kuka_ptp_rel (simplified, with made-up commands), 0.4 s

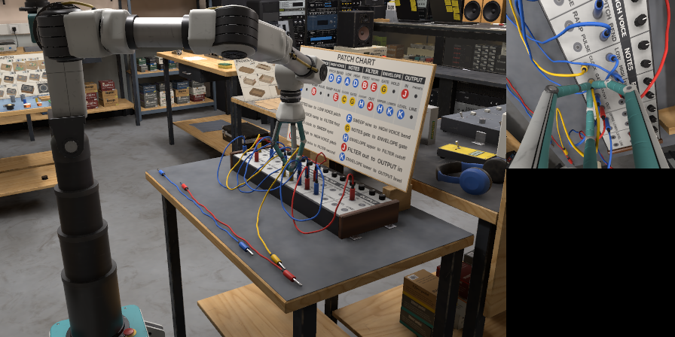R joints 93 33 -115 72 -80 68 -100, 607 -163 102, 0 1 -100, 73 -68 0, 2, tips 0 -4 200, 8 4 199, -9 3 199. Torso joints 454. Base. Camera -19 -1448 607, 34 88 -34, 93 -37 -2

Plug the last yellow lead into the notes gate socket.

PTP_REL {A1 -0.05, A2 -0.04, A3 -0.01, A4 -0.01, A5 -0.03, A6 -0.05, A7 0.05}
GRIP(3.1)
SET_thumb({thumb_x 0.0, thumb_y 2.1, thumb_z -1.1})
SET_index({index_x -3.0, index_y -2.0, index_z -1.0})
SET_middle({middle_x 3.0, middle_y -2.0, middle_z -1.0})
